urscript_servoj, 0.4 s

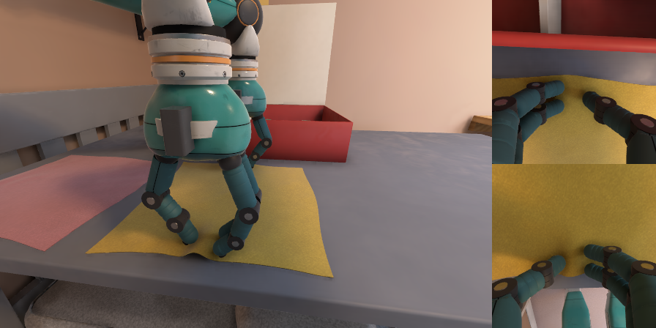R joints 123 26 -95 105 -85 68 13, 364 79 816, 0 1 -100, 0 -100 -1, 19, tips 0 -18 144, 12 18 145, -12 19 145. L joints 109 42 -86 77 -86 78 -31, 574 76 816, 0 0 -100, 0 -100 0, 19, tips 0 18 144, 12 -18 145, -12 -18 145. Torso joints 402. Base. Head 8 22. Camera 190 13 967, 92 13 -37, 14 -99 0
servoj([2.1475, 0.4484, -1.6580, 1.8277, -1.4829, 1.1950, 0.2306]) # right
rq_move(216) # right
set_thumb([0.000, -0.018, 0.144]) # right
set_index([0.012, 0.018, 0.145]) # right
set_middle([-0.012, 0.019, 0.145]) # right
servoj([1.9079, 0.7386, -1.4928, 1.3524, -1.5011, 1.3669, -0.5492]) # left
rq_move(217) # left
set_thumb([0.000, 0.018, 0.144]) # left
set_index([0.012, -0.018, 0.145]) # left
set_middle([-0.012, -0.018, 0.145]) # left
set_torso([0.402])
set_base([0.000, 0.000, 0.0000])
set_head([0.1380, 0.3838])

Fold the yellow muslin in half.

servoj([2.1428, 0.4471, -1.6613, 1.8273, -1.4882, 1.1899, 0.2312]) # right
rq_move(255) # right
set_thumb([0.000, -0.005, 0.141]) # right
set_index([0.012, 0.007, 0.144]) # right
set_middle([-0.012, 0.008, 0.143]) # right
servoj([1.9017, 0.7360, -1.4947, 1.3503, -1.5035, 1.3607, -0.5504]) # left
rq_move(238) # left
set_thumb([0.000, 0.019, 0.146]) # left
set_index([0.012, -0.018, 0.147]) # left
set_middle([-0.012, -0.018, 0.147]) # left
